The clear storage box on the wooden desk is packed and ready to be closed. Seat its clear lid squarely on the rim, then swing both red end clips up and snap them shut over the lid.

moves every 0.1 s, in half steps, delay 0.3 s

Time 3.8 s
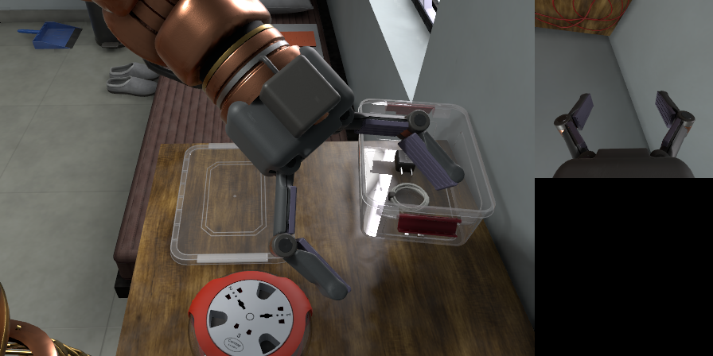C545 R523558298567550445573469560096e435490321

hold
R498514517507508496500
R497532542520520489500
R495552568532530481500
R495564582541538475500
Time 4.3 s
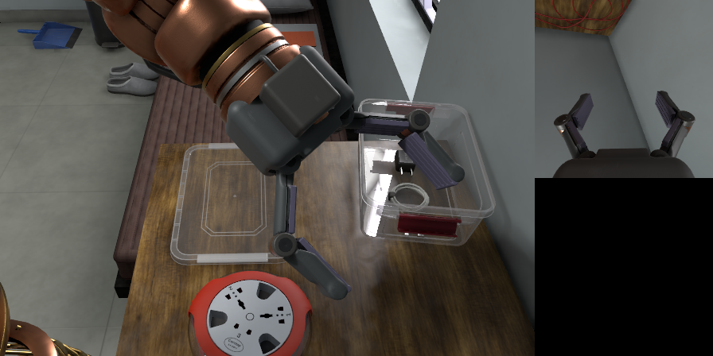C545 R523558299567550445574468560096e435490321

R493568591546544471500e543530569
R489572592547544473500e540530572
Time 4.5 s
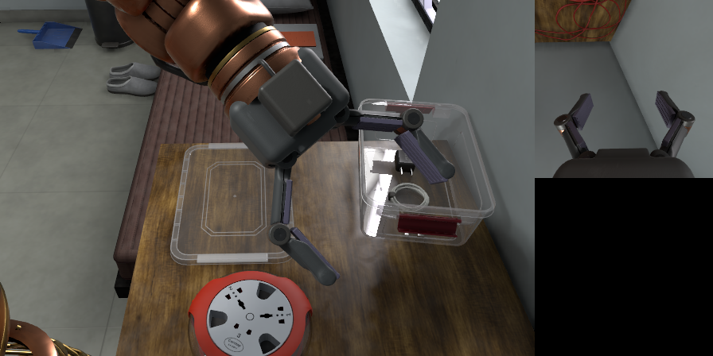C545 R523563304564552444577459550096e437491324

R483570591547544473500e533530570
R479570591547544473500e526530566
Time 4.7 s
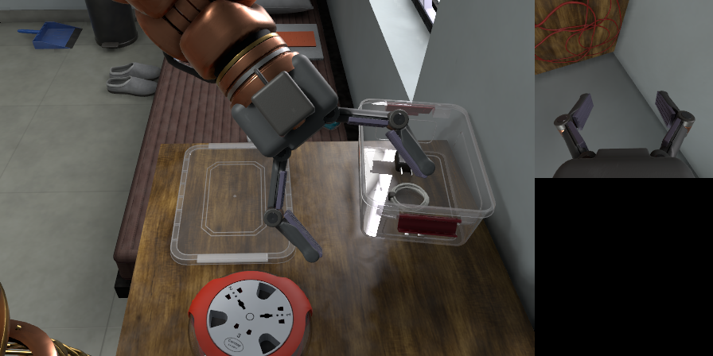C545 R522570314561555443578445530096e442494330

R475572592547544473500e519532565
R470570589548544471500e511530565
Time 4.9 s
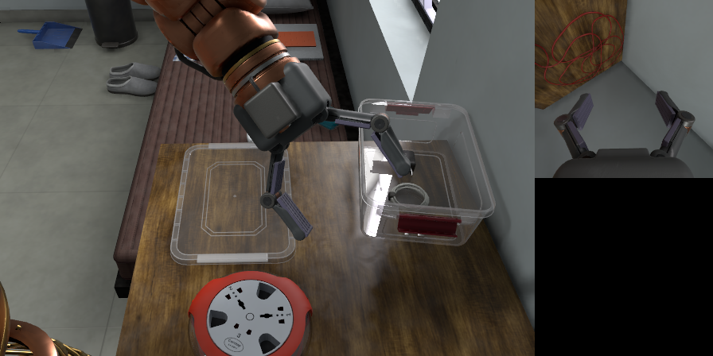C545 R520578323558559443575434507096e446497338

R466570590548544471500e505530567
R466572588547542473500e499530566
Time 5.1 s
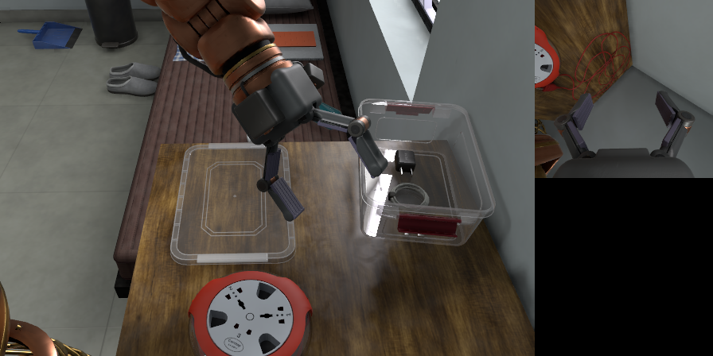C545 R518585333554563444567427484096e449501345

R464570588547542473500e493530568
R461570587549544473500e488532570
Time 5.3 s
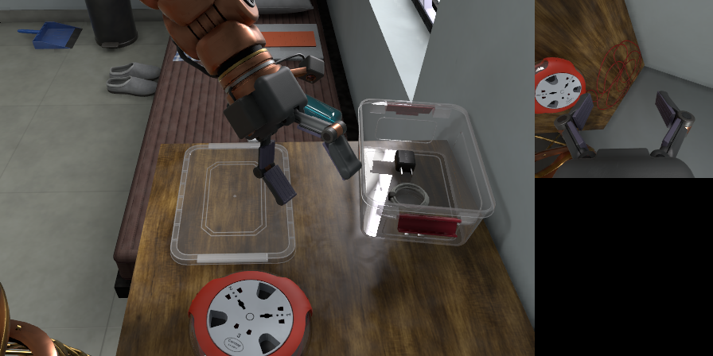C545 R515593343552566446554425461096e450504352

R459570588549544473500
R458568590549544473500
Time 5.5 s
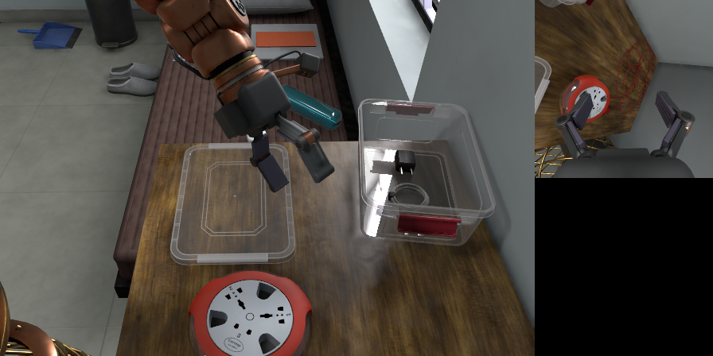C545 R511601352551570450539429441096e451508360

R457568588549544473500
R459570588549542473500
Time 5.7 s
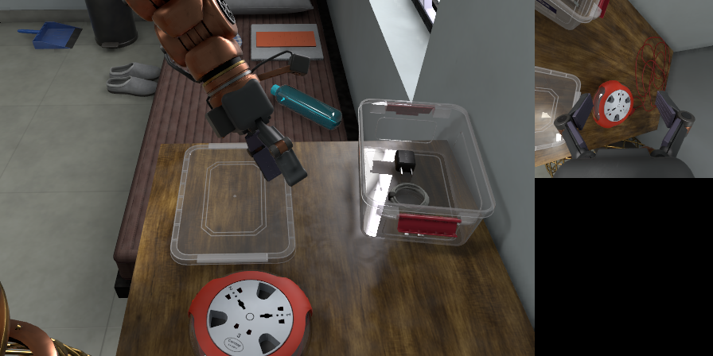C545 R506608362551573454520438425096e449511368

R459568588549542473500e446550585
R458568590549542473500
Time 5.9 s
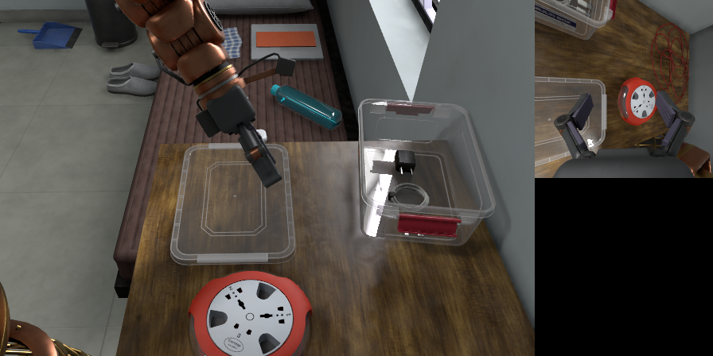C545 R502615371551575458501450413096e447515377

R464558574541536477500
R475542554531526483500
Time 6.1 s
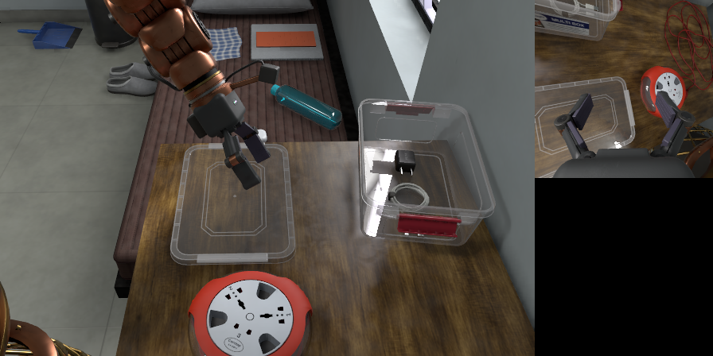C545 R497623380553576462482467407096e443521386

R486524533520516490500
R495514520511508495500
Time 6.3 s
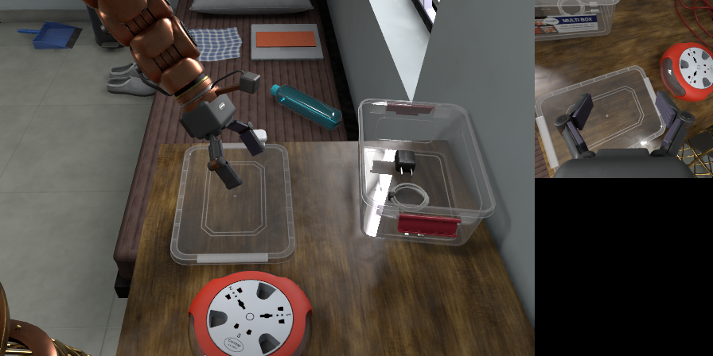C545 R493631390555577467465485407096e436527395

R498504509506504498500
R499502504504502499500
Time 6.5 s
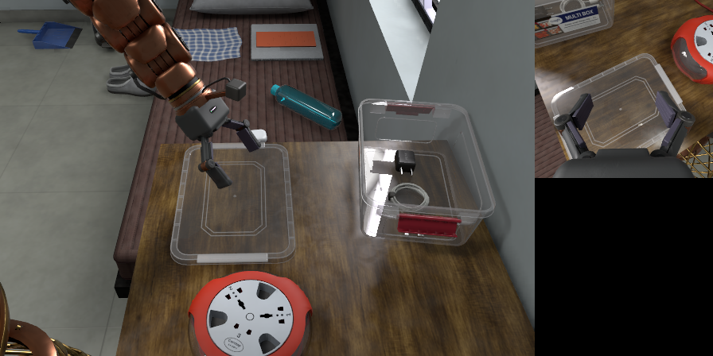C545 R490634395556576469457495410096e431532401

hold
hold
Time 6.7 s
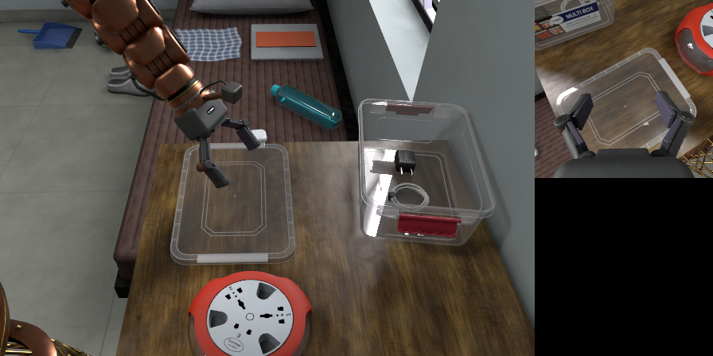C545 R490635396557577470455499411096e430533403

R500504500
R500532500
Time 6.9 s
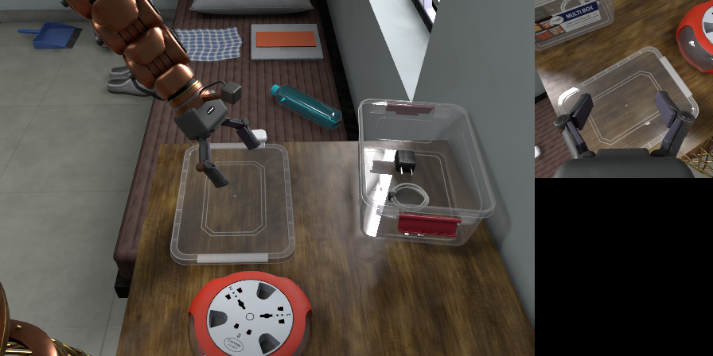C545 R490636397557577470454500411096e429534403

R499560498
R498568499
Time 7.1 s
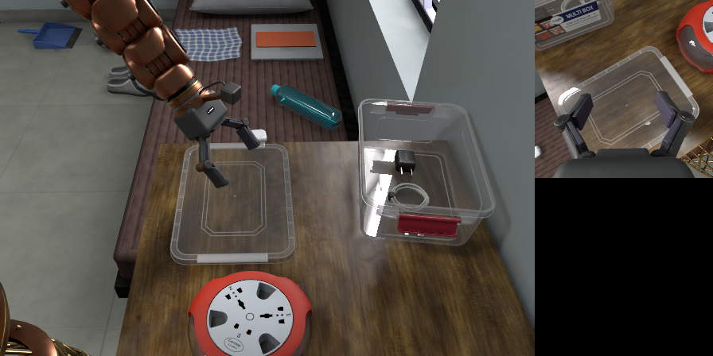C545 R490636397557577471454500411096e429534403

R498562499500502500500
R498546501
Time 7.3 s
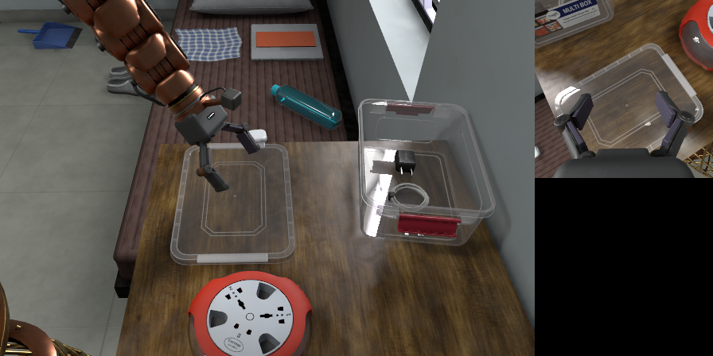C545 R490640397557577471454500411096e429536404

R498530499
R492516500
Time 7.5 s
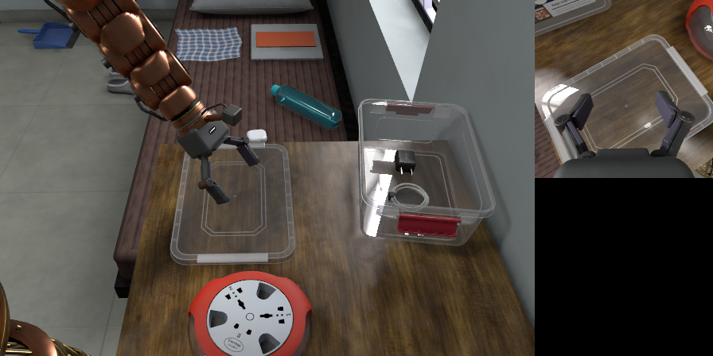C545 R489647396557576470454500411096e430543407

R485508500
R468502502
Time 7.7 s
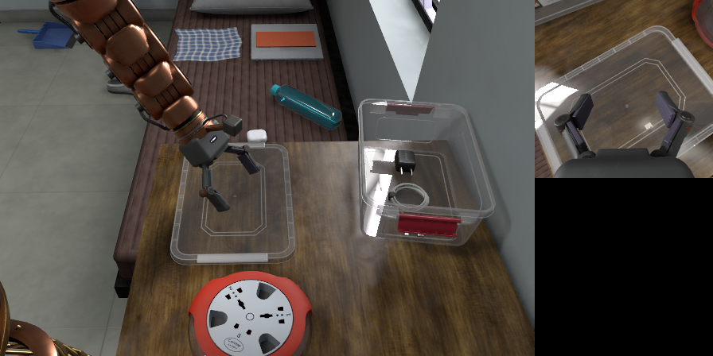C545 R489652397557576470453500412096e430548409

R451502503
R438502506
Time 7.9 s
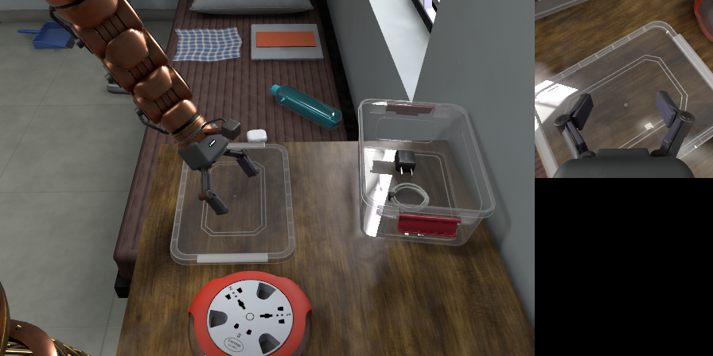C545 R489653397557577470453500412096e430549409

R434502507
R436502507
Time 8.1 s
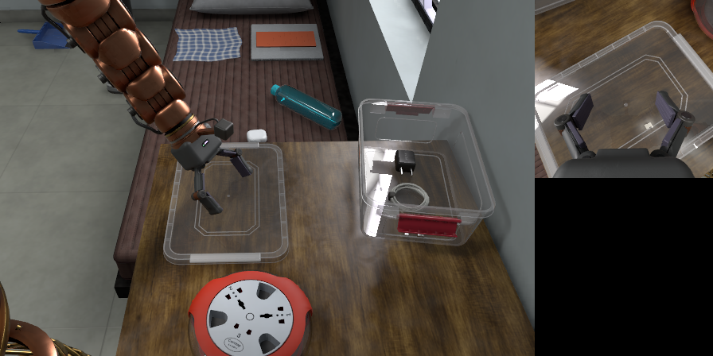C545 R485653397557577470453500412096e427549410

R447498504
R467488501498500501500
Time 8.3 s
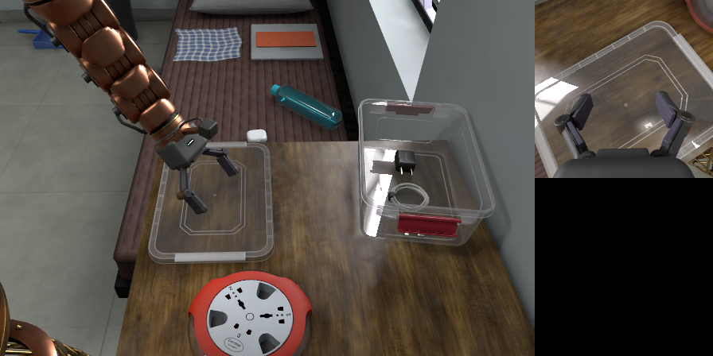C545 R478653397557576470454500411096e421549411

R482476501496496499500
R476458502484484496500
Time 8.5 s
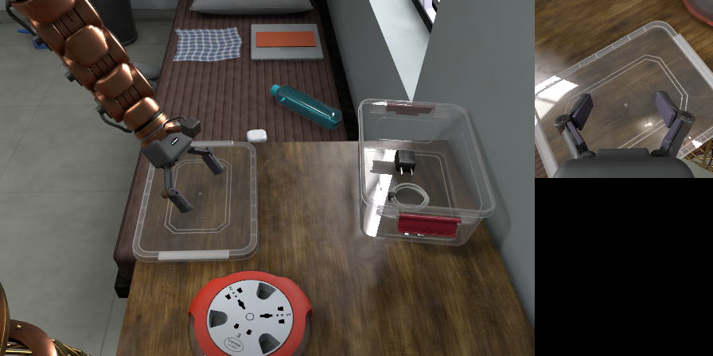C545 R471653398557576470454500411096e415549412

R459446503469472492500
R445444502456464489500e400494512
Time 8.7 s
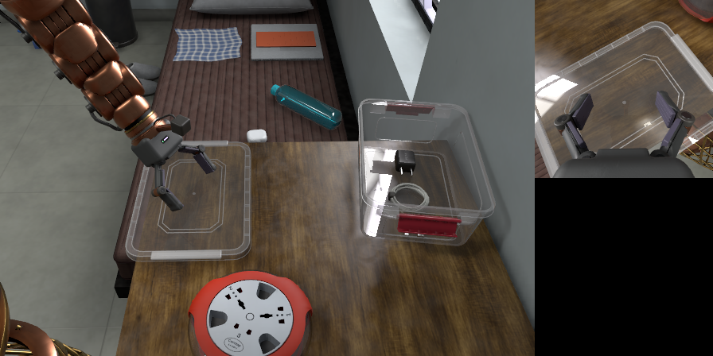C545 R468651398557576470454499411096e411548413

R436450502447462487500
R435464503441464489500
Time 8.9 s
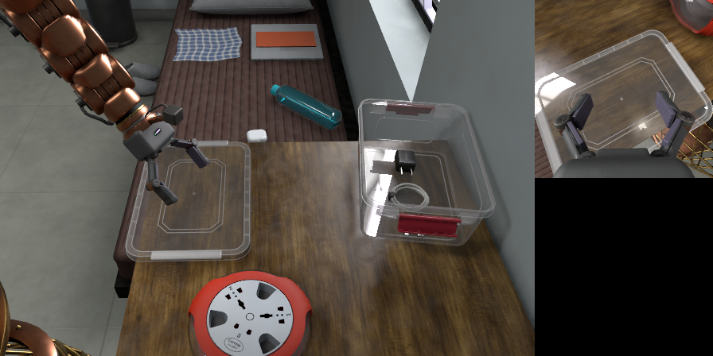C545 R465646398561573469461494408096e407545412

R439478504438466492500
R441490503434468493500
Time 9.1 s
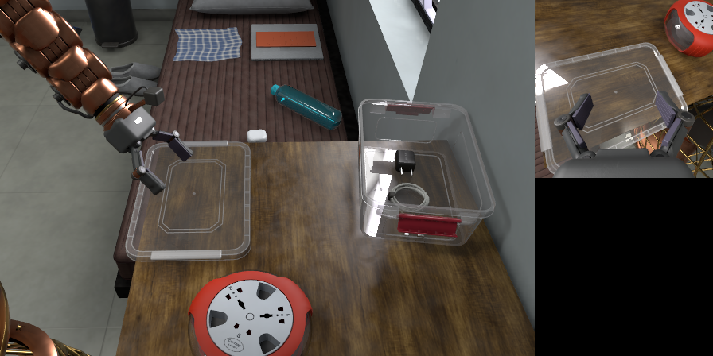C545 R459641398569565467474480406096e397544413

R441496503434468493500
R441500503434470493500
